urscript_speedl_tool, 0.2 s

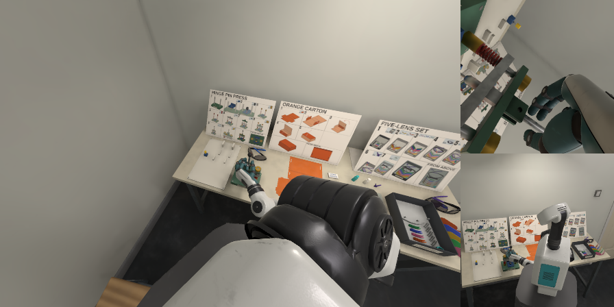R 85 597 430, 31 -4 95, -95 3 31, 19, tips 15 29 124, 23 63 126, 6 64 125, -10 41 61, -22 40 57. Base. Head -41 51. Camera 763, 0 78 63, 100 0 0

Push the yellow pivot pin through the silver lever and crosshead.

speedl(in_tool([0.002, -0.003, -0.075, 0.00, 0.03, -0.05]), a=5)
rq_move(204)
set_thumb([0.000, 0.000, 0.000])
set_index([0.000, 0.000, 0.000])
set_middle([0.000, 0.000, 0.000])
set_ring([-0.005, 0.002, 0.005])
set_little([-0.002, 0.000, 0.005])
set_base([0.000, 0.000, 0.00])
set_head([0.00, 0.00])
